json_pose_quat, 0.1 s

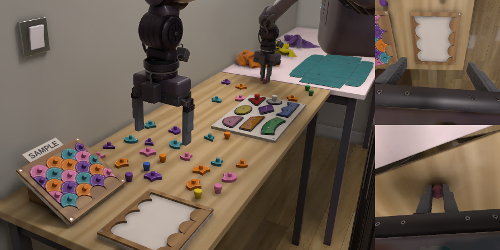R 280 -700 21, 0 0 -100, -86 51 0, 18. L 463 408 235, 0 0 -100, -93 36 0, 110. Base. Camera 251 1197 609, 18 -90 -40, -98 -20 1
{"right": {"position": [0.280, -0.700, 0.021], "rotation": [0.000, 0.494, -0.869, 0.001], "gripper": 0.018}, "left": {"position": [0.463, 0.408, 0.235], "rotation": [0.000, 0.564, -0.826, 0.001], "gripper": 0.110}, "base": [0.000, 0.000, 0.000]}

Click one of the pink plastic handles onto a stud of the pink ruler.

{"right": {"position": [0.280, -0.699, 0.025], "gripper": 0.000}, "left": {"rotation": [0.001, 0.564, -0.826, 0.001]}}
